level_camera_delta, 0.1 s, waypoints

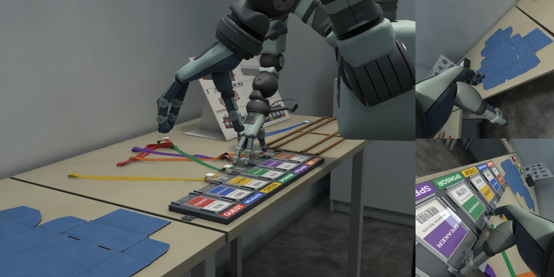R 114 390 1357, 3 100 5, -56 6 -83, 81, tips 12 -24 97, 20 92 103, 3 120 94, -8 33 56. L -10 157 715, 0 100 0, 98 0 -20, 81, tips 13 10 103, 18 -89 104, 3 -90 105, -11 -90 102. Base. Camera 427, 0 24 97, 100 2 0

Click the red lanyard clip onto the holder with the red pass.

R499490501499501500500t500500500i500501500m500500500r500500500 B500500500
